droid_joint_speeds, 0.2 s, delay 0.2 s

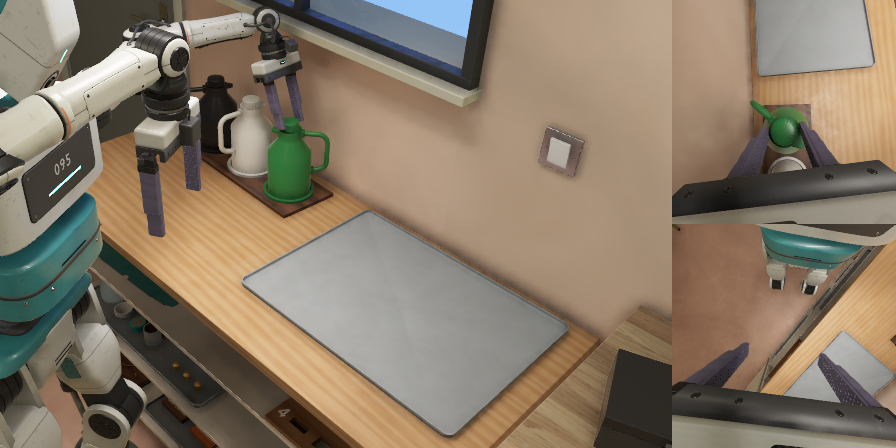R joints 136 16 -99 89 -46 96 -109, 371 -33 434, 0 0 -100, 0 100 0, 128. L joints 91 99 -83 66 -77 87 -59, 337 694 224, 30 -14 -94, -44 -90 0, 57. Torso joints 386. Base. Camera 836 -930 1107, -18 80 -58, 97 25 5

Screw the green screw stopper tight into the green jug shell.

[0.00, 0.00, 0.00, 0.00, 0.00, 0.00, 0.00, 0.00, -0.27, 0.21, 0.16, 0.75, -0.58, -0.31, 2.28, 0.55, 0.000, 0.000, 0.000, 0.00]
